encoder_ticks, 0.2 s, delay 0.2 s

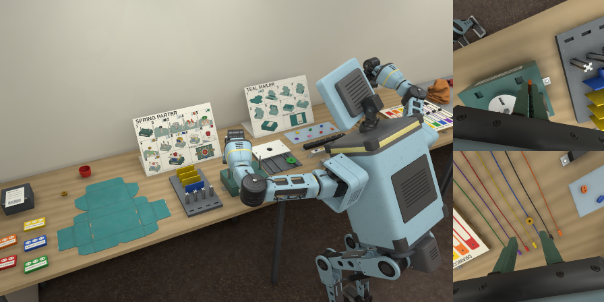R joints 138 65 -91 66 -90 105 -151, 533 -571 979, 0 0 -100, 48 88 0, 40. L joints 131 71 -90 101 94 -98 -15, 489 428 914, -1 1 -100, 72 69 0, 5. Torso joints 329. Base. Camera -564 1241 2002, 66 -48 -58, -59 -80 -1
3623,2791,1010,2793,1030,3246,325,40,3534,2852,1023,3201,3117,934,1872,5,329,0,0,2048

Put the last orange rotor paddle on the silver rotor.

3623,2792,1011,2794,1030,3246,326,40,3523,2767,1047,3240,3137,932,2373,0,329,0,0,2048
